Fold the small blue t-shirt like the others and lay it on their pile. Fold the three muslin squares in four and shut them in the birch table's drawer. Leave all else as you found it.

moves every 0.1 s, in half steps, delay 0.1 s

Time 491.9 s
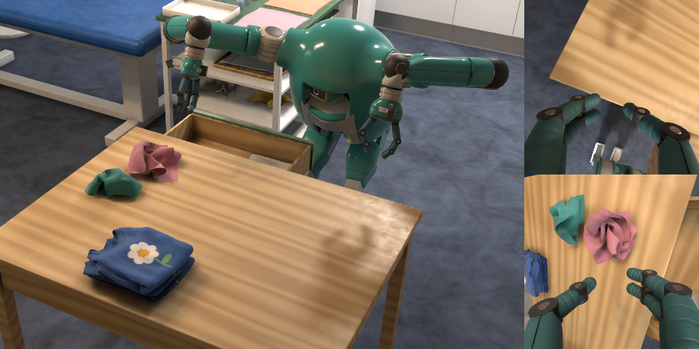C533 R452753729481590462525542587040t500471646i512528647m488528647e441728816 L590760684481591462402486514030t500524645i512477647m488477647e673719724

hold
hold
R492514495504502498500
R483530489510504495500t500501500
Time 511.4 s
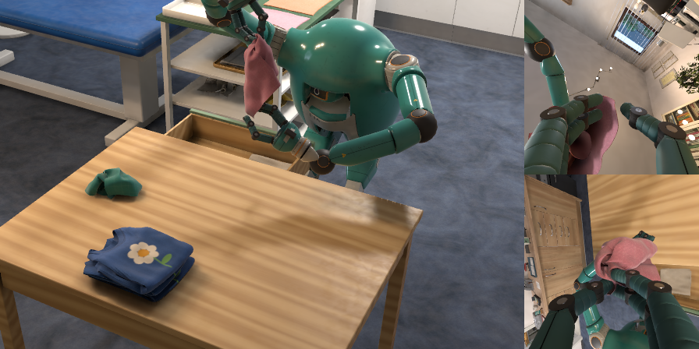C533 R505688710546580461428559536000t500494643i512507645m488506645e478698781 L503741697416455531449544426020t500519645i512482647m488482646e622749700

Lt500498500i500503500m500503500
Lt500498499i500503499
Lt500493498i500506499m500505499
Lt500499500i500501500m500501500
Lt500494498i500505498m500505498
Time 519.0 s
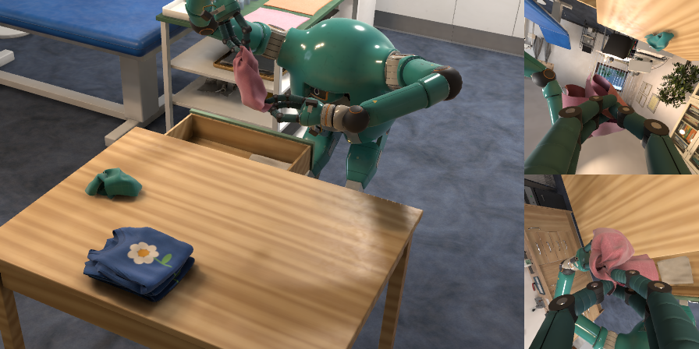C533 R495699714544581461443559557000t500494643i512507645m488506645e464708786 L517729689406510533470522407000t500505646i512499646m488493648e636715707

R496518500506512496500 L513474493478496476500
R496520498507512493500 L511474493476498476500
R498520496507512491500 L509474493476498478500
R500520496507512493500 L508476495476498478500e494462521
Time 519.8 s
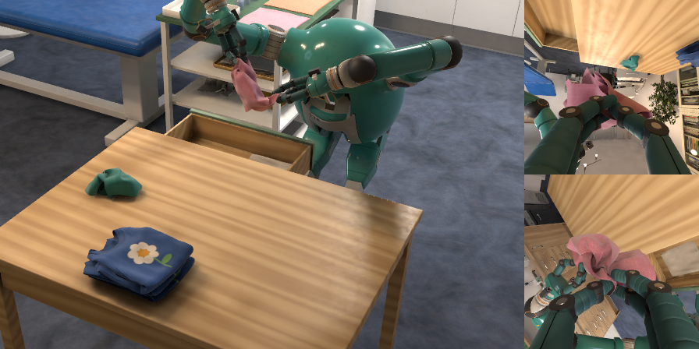C533 R494707714545580460460558571000t500494643i512507645m488506645e459713788 L521720686414547519478499403000t500504645i512499646m488493648e634700715

R497520494507512493500 L508474495476496478500e481472516
R498520496507514491500 L506476497476496478500e479474516
R498520496505514492500 L506474497476496478500e477476516
R496520496505512494500 L504472498476498478500e475478514
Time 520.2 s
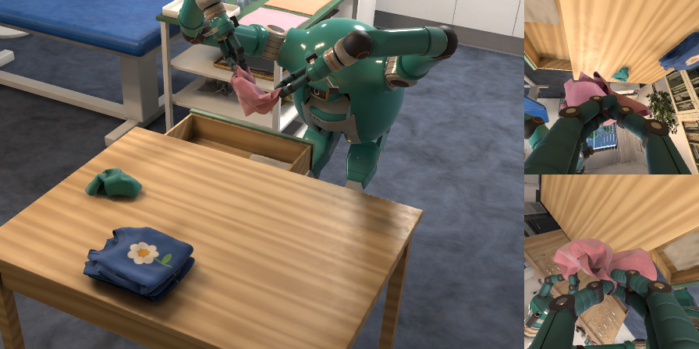C533 R493712713545580460470556578000t500494643i512507645m488506645e458716789 L523715685423563507479486403000t500504645i512499646m488493648e631694719

R498520496507512493500 L504474498478498478500e473482512
R497518494507514491500 L504476498478496478500e473486510
R497518494507514491500 L504476498476496478500e473490508
R498516496505512494500 L502474498476496478500e471490509
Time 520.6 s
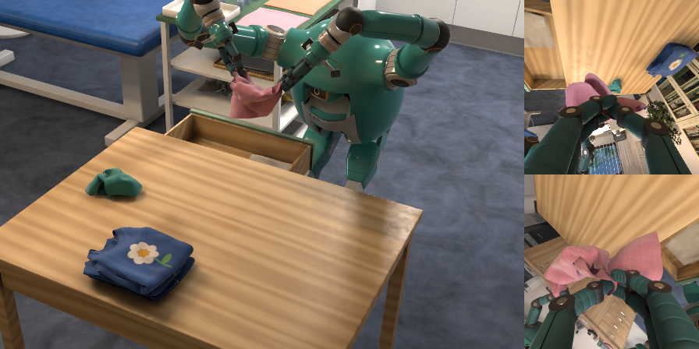C533 R493717711546579459483553583000t500494643i512507645m488506645e455719790 L525709684436576492478472407000t500504645i512499646m488493648e624689722

R498516496505512494500 L502474498476496478500e467490509
R497516494507514491500 L502476500476496478500m500517492e465490511
R499514492509514489500 L502476500476496478500e465490513
R503512492507514489500 L502476500476496478500e463490513
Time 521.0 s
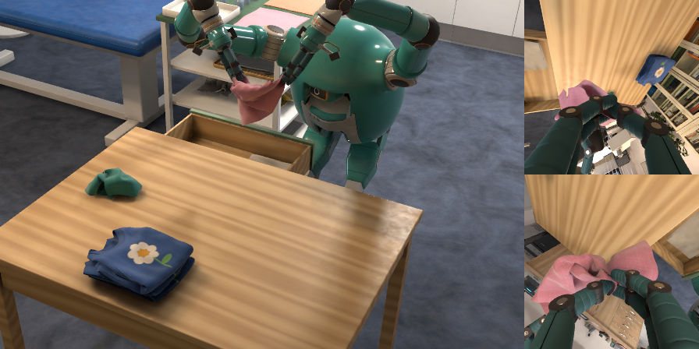C533 R492720710546579459494549587000t500494643i512507645m488506645e454721790 L525704683450583476475460412000t500504645i512499646m488493648e617687724

R507512489507514489500 L500476502476498478500e461492513
R511514489509514489500 L500476502476498478500t500483491e461492513
R515514485509514489500 L500476500476496478500e461492515
R517512485507514489500 L500478500476496478500e461494515
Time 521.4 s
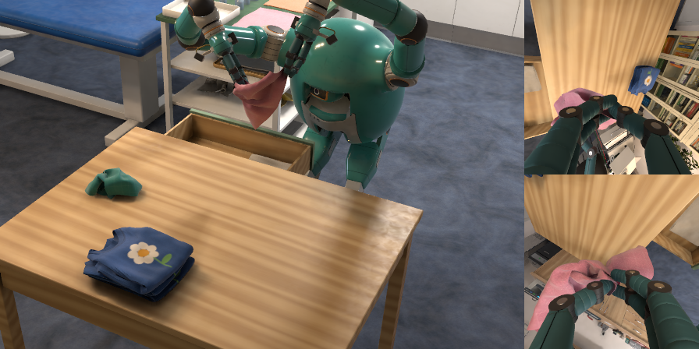C533 R495722708548577459507543590000t500494643i512507645m488506645e454722789 L526698683464585461469449419000t500504645i512499646m488493648e609686727

R519512482507514489500 L500478502476496478500e461496517
R521510482507512489500 L500478502476496478500e461498517
R522510480509512489500 L500476502476496478500e461498517
R524508480509514489500 L500478500476496478500e461498517
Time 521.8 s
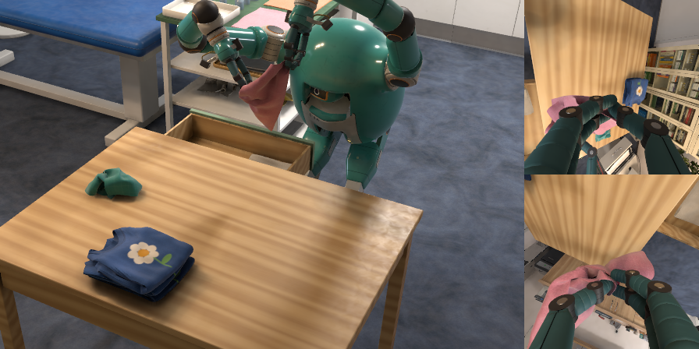C533 R499725704551576459519537591000t500494643i512507645m488506645e456723786 L527693683479581445462442428000t500504645i512500646m488494648e600685730

R524508480507514489500 L498478500478498478500e465500519
R519508484505512492500 L498482502482498481500e471500515
R513504489503508494500 L498486502487498487500e479500512
L500494500492498495500
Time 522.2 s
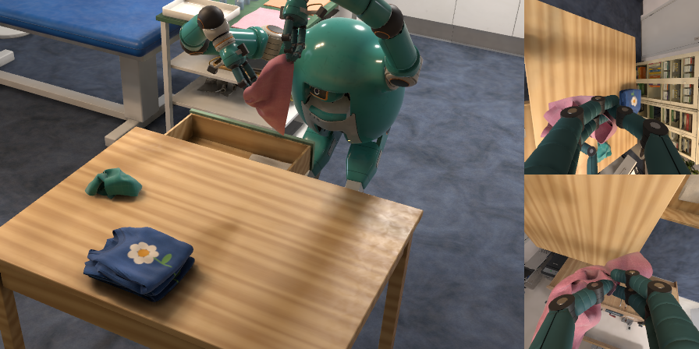C533 R503726700552574458529531590000t500494643i512507645m488506645e457724784 L527689683491575435455438435000t500503645i512502645m488494648e594685733

R502500498
R500500500500500500500
R500500500
hold
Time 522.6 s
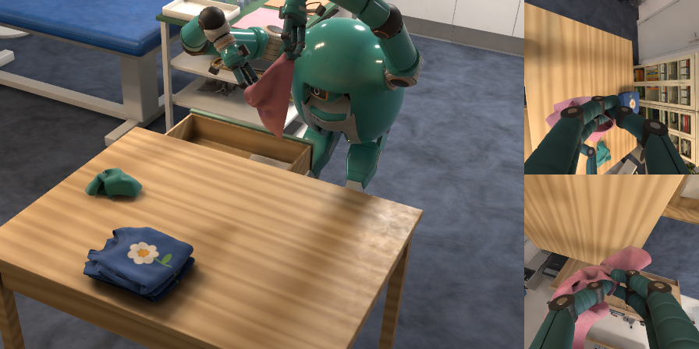C533 R503726700552574458530531590000t500494643i512507645m488506645e458724784 L527689683492574434455438436000t500503645i512502645m488494648e594685733

hold
hold
hold
hold
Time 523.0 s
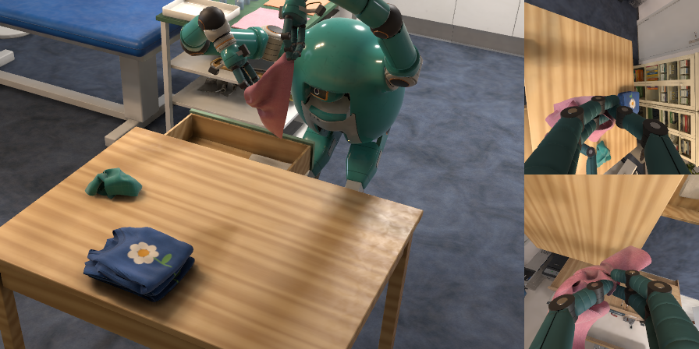C533 R503726700552574458530531590000t500494643i512507645m488506645e458724784 L527689683492574434455438436000t500503645i512502645m488494648e594685733

Rt500508496i500493497m500493497
Rt500501499i500498499m500499499
Rt500495502i500504501m500505501
Rt500493502i500505501m500506501
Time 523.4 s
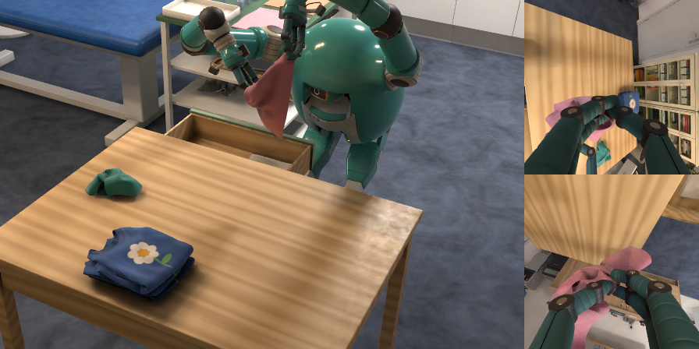C533 R503726700552574458530531590000t500493643i512508645m488507645e458724784 L527689683492574434455438436000t500503645i512502645m488494648e594685733

Rt500493502i500505501m500506501
Rt500496501m500503501
Rt500495501i500505501m500505501
Ri500504500m500504500
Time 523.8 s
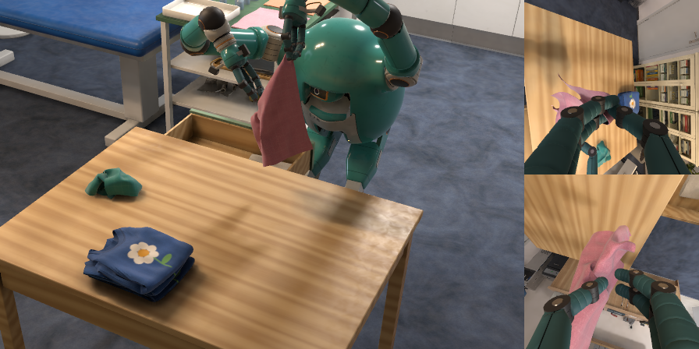C533 R503726700552574458530531590010t500486645i512513647m488513647e458724784 L527689683492574434455438436000t500503645i512502645m488494648e594685733

hold
Rt500499500i500501500m500501500
Rt500496500i500505500m500505500
Rt500496500
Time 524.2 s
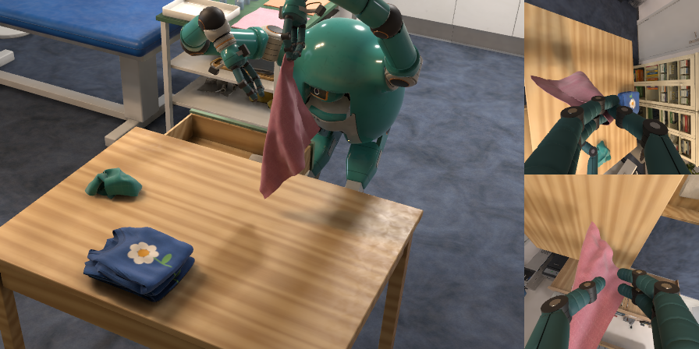C533 R503726700552574458530531590017t500482646i512517647m488516647e458724784 L527689683492574434455438436000t500503645i512502645m488494648e594685733

hold
Rt500499500i500501500m500501500
Rt500495500i500504500m500504500
Rm500504500
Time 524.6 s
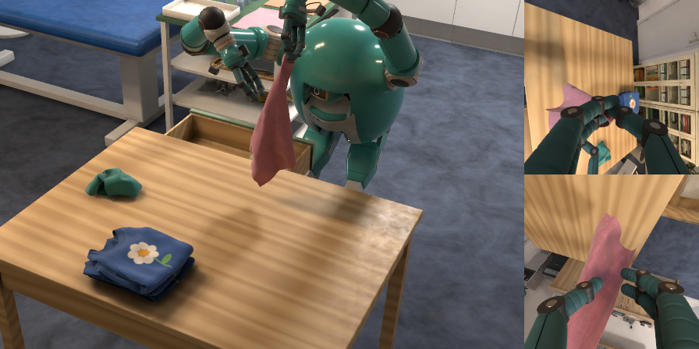C533 R503726700552574458530531590025t500478646i512521647m488520647e458724784 L527689683492574434455438436000t500503645i512502645m488494648e594685733

hold
Rt500500499i500501500m500501500
Rt500496500i500505500m500505500
hold
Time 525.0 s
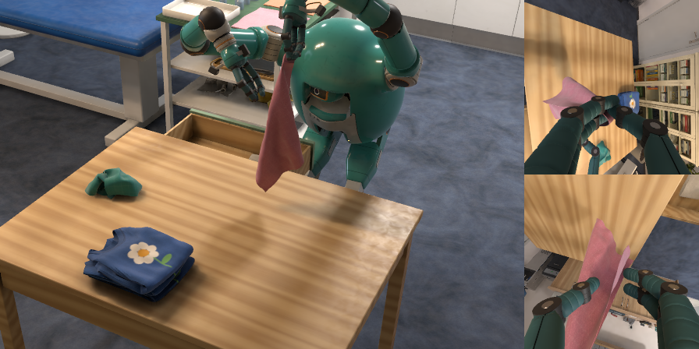C533 R503726700552574458530531590032t500475645i512524647m488524647e458724784 L527689683492574434455438436000t500503645i512502645m488494648e594685733

hold
Rt500498500
hold
hold
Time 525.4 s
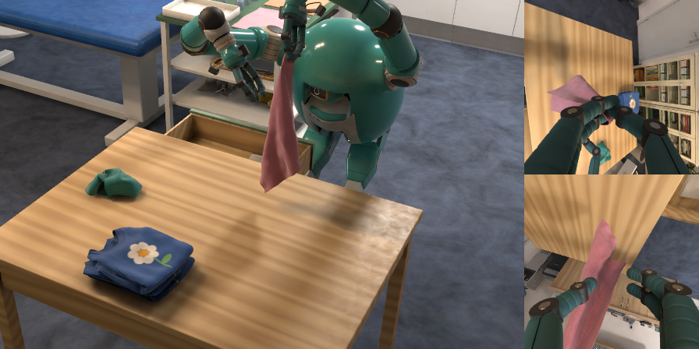C533 R503726700552574458530531590040t500471646i512528647m488528647e458724784 L527689683492574434455438436000t500503645i512502645m488494648e594685733

hold
hold
R489502507499502494500
R473504514497502486500t500499500i500501500m500501500
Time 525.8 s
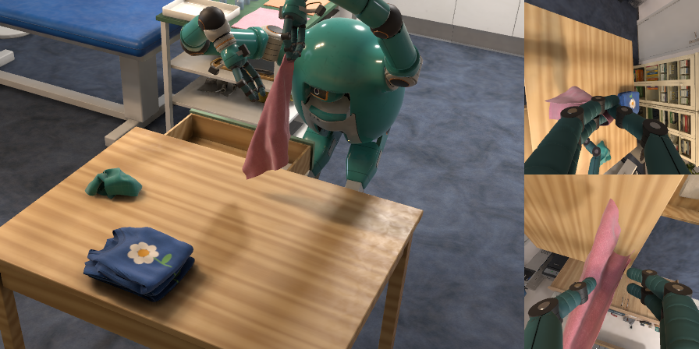C533 R503726700553573458530530590040t500471646i512528647m488528647e457725785 L527689683492574434455438436000t500503645i512502645m488494648e594685733

R456510524494504478500 L498500500
R446514529492506475500t500499500i500501500m500501500
R444518529491506471500t500499500i500501500m500501500e453540566
R450522528491504471500t500499500i500501500m500501500e461542564 Le498500500
